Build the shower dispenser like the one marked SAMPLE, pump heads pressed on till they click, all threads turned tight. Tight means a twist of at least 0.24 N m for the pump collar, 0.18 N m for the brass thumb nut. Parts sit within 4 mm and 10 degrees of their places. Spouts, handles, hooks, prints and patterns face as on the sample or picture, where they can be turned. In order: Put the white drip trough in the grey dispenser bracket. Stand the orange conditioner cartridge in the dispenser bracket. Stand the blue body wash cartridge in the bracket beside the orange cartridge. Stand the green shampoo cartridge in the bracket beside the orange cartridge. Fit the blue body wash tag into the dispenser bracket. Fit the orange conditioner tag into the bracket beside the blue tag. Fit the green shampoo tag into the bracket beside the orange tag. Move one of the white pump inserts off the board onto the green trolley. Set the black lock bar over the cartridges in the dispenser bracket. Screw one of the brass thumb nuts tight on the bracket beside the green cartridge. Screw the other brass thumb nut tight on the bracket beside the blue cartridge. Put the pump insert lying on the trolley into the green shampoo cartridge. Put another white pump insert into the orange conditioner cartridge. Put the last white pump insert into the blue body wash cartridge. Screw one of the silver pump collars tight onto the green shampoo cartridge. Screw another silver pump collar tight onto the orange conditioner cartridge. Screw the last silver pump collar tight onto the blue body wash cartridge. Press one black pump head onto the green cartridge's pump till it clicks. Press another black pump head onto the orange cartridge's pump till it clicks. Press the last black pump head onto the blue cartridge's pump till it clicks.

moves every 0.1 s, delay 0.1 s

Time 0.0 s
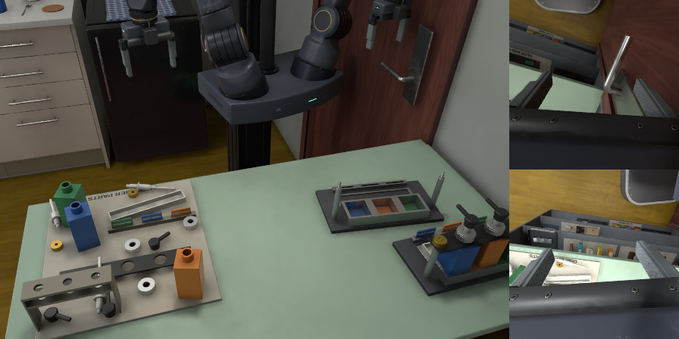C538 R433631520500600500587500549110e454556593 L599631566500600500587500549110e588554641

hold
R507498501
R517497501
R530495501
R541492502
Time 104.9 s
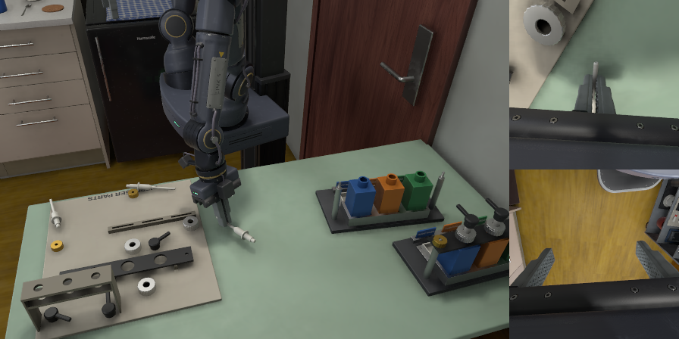C538 R385622605500600500547500412110e455557639 L485691435518597482568500573004e483563476

hold
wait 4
L500500500
hold
hold
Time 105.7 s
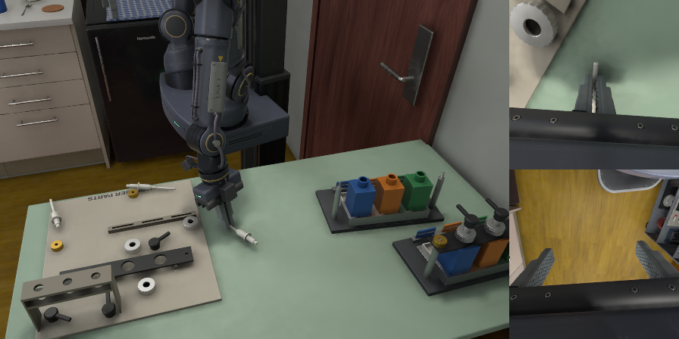C538 R385622605500600500547500412110e455557639 L486692435519597482568500573004e482563475

hold
L500500500499500500500
L500502501499499499500
L501503501
L501503501
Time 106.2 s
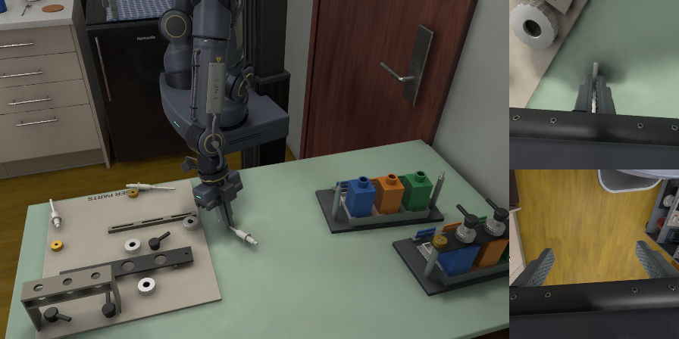C538 R385622605500600500547500412110e455557639 L485693435519596482568500574004e481563475

L501503501
L500503501
L500503501
L500501500
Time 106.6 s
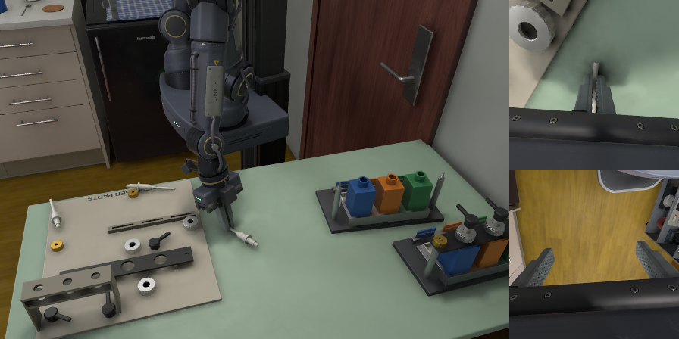C538 R385622605500600500547500412110e455557639 L486694435520596482568500574004e479564473

L500499501
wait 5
L500500500500500500512
hold
hold
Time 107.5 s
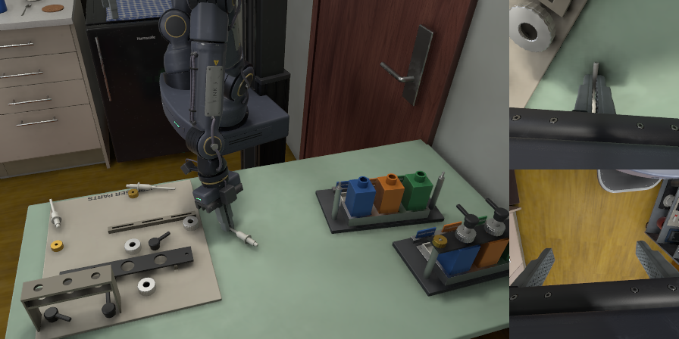C538 R385622605500600500547500412110e455557639 L486694435520596482568500574004e480565473

hold
hold
hold
L501495501
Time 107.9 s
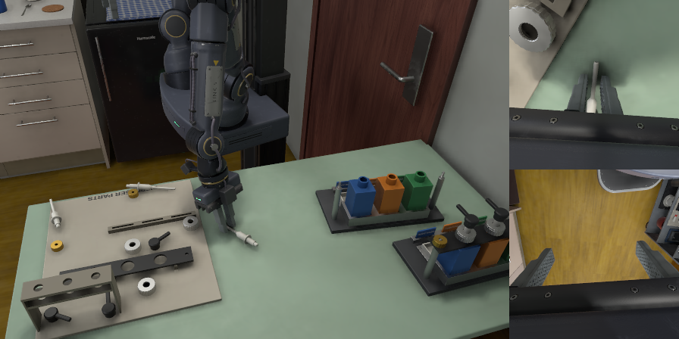C538 R385622605500600500547500412110e455557639 L485694435520596482568500574016e480565473

L501486501
L497477498500499501500
L488474492500496502500
L479476487500491503538
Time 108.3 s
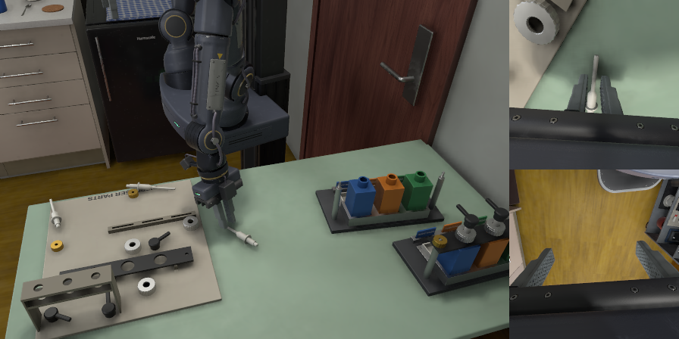C538 R385622605500600500547500412110e455557639 L485689435519596482567500574016e483562478

L473483483500487504500
L471490482500484506500
L470494481500482506500
L471494482500482506500
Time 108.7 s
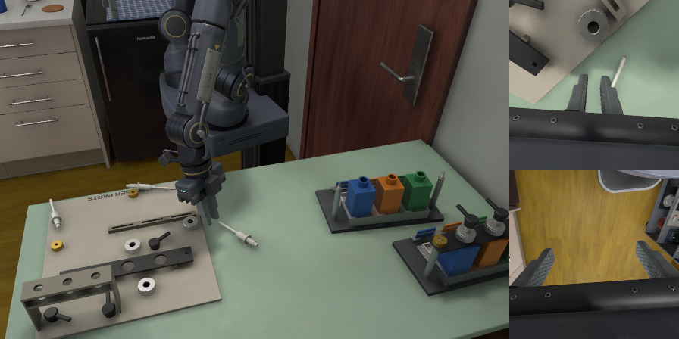C538 R385622605500600500547500412110e455557639 L473681427516598486550505586028e482562478

L471494482500483506500
L471494482501483506500
L471495481501483505500
L471495481501482505500
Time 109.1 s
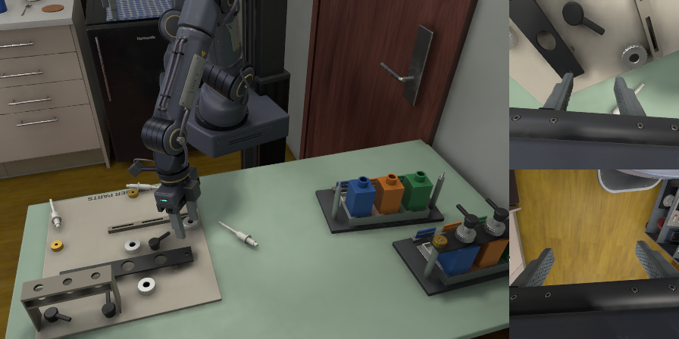C538 R385622605500600500547500412110e455557639 L462679421511599490530506595054e479564475

L471495482501483505500
L470495482502482505500
L471496482502483505500
L471496482502482505500
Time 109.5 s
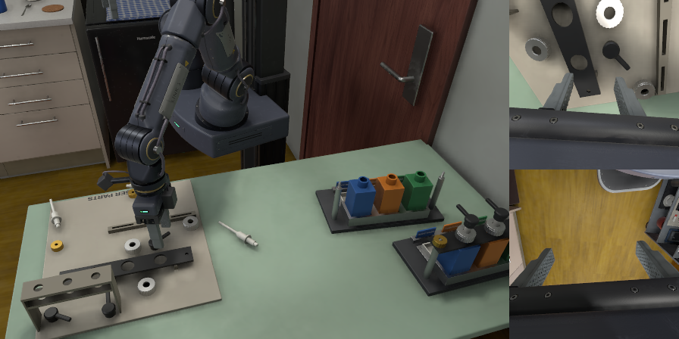C538 R385622605500600500547500412110e455557639 L450678413507600495504505600054e472568469

L473497483502483504500e487515487
L473499483502485503500e487516486
L478502485501490502500
L484503490501494502500
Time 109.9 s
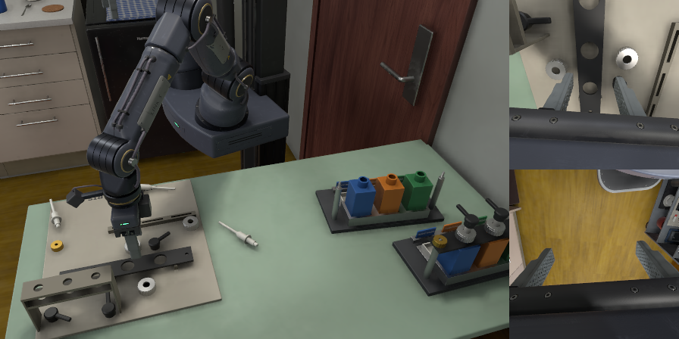C538 R385622605500600500547500412110e455557639 L438677405502600499479501598054e466575464

L492502496
hold
hold
hold
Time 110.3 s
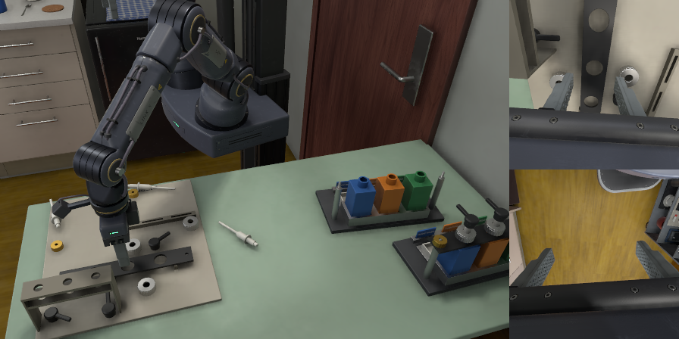C538 R385622605500600500547500412110e455556639 L433678402500600500474500597054e463578461

hold
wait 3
L501507501499500500500
L501516501
L501522502
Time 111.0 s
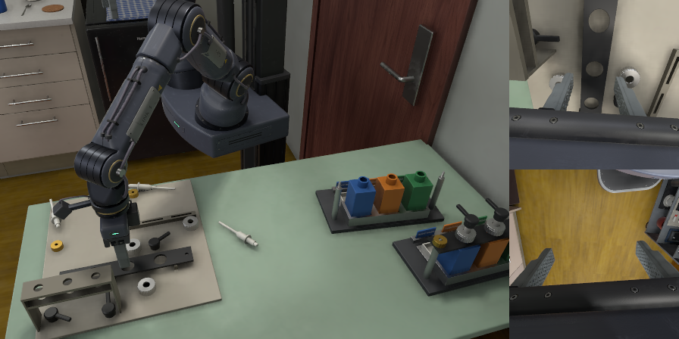C538 R385622605500600500547500412110e455556639 L433681402500600499474501597054e463579461

L501523501
L501519501
L501514501
hold
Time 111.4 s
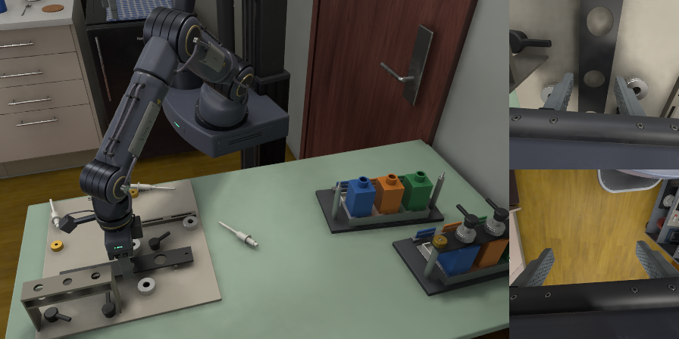C538 R385622605500600500547500412110e455556639 L433689402500600499474501597054e461582458

L500501501
hold
L500499501500500500460
L501499501500500500460
L501499501500500500460
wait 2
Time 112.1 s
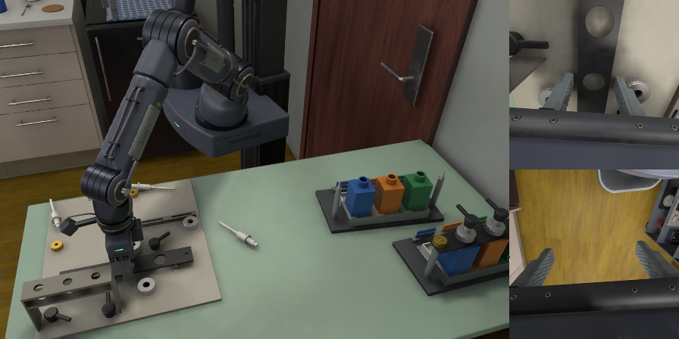C538 R385622605500600500547500412110e455556639 L433690402500600500474500597054e461583458

hold
hold
hold
L501499501500500500460
L501499501500500500490
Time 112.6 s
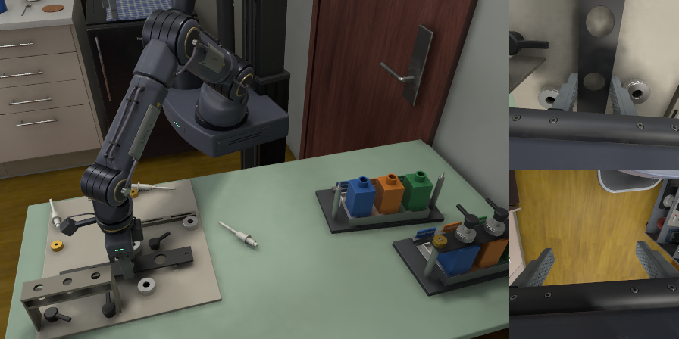C538 R385622605500600500547500412110e455556639 L433690402500600500474500597040e461583458

L501499501500500500490
L500499501499500500490
hold
hold
hold
